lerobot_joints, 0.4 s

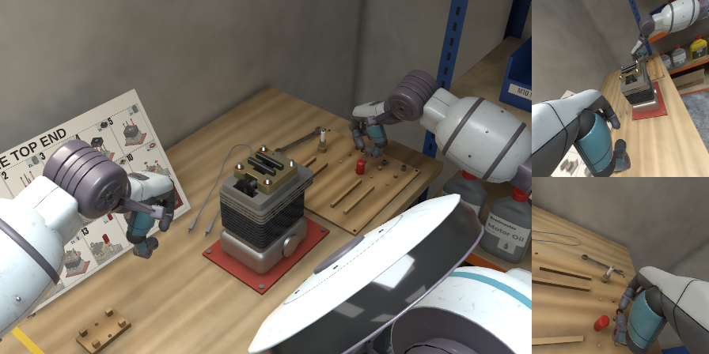R joints 21 75 27 105 60 -72 30, 647 -672 871, 1 0 -100, 93 -36 1, 1, tips 24 41 133, 28 71 136, 9 54 81. L joints 133 39 -76 119 91 -69 23, 617 -44 1047, 1 0 -100, -49 87 0, 12, tips 24 -35 134, 26 -81 136, 9 -54 93. Torso joints 289. Base. Camera -30 322 1786, 55 -53 -65, -70 -71 -1
{"right_j1.pos": 21.4, "right_j2.pos": 75.0, "right_j3.pos": 27.0, "right_j4.pos": 105.4, "right_j5.pos": 60.5, "right_j6.pos": -72.4, "right_j7.pos": 29.7, "right_grip.pos": 1, "right_thumb_x.pos": 24.0, "right_thumb_y.pos": 40.9, "right_thumb_z.pos": 133.4, "right_index_x.pos": 27.5, "right_index_y.pos": 70.6, "right_index_z.pos": 136.0, "right_middle_x.pos": 8.9, "right_middle_y.pos": 54.2, "right_middle_z.pos": 81.1, "left_j1.pos": 133.3, "left_j2.pos": 39.0, "left_j3.pos": -75.6, "left_j4.pos": 118.9, "left_j5.pos": 90.6, "left_j6.pos": -69.4, "left_j7.pos": 22.6, "left_grip.pos": 10, "left_thumb_x.pos": 24.2, "left_thumb_y.pos": -35.1, "left_thumb_z.pos": 133.7, "left_index_x.pos": 25.9, "left_index_y.pos": -81.1, "left_index_z.pos": 135.8, "left_middle_x.pos": 8.7, "left_middle_y.pos": -54.0, "left_middle_z.pos": 92.9, "t1.pos": 288.6, "forward.pos": 0.0, "left.pos": 0.0, "turn_left.pos": 0.0}

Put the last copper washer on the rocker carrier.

{"right_j1.pos": 24.0, "right_j2.pos": 79.5, "right_j3.pos": 28.0, "right_j4.pos": 113.5, "right_j5.pos": 63.5, "right_j6.pos": -79.7, "right_j7.pos": 37.8, "right_grip.pos": 0, "right_thumb_x.pos": 24.6, "right_thumb_y.pos": 44.3, "right_thumb_z.pos": 132.0, "right_index_x.pos": 28.2, "right_index_y.pos": 66.2, "right_index_z.pos": 133.8, "right_middle_x.pos": 8.9, "right_middle_y.pos": 54.2, "right_middle_z.pos": 81.0, "left_j1.pos": 133.3, "left_j2.pos": 39.0, "left_j3.pos": -75.7, "left_j4.pos": 118.9, "left_j5.pos": 90.6, "left_j6.pos": -69.4, "left_j7.pos": 22.6, "left_grip.pos": 10, "left_thumb_x.pos": 24.3, "left_thumb_y.pos": -34.4, "left_thumb_z.pos": 133.8, "left_index_x.pos": 26.0, "left_index_y.pos": -81.1, "left_index_z.pos": 135.8, "left_middle_x.pos": 8.7, "left_middle_y.pos": -54.0, "left_middle_z.pos": 93.1, "t1.pos": 288.6, "forward.pos": 0.0, "left.pos": -0.1, "turn_left.pos": 0.0}
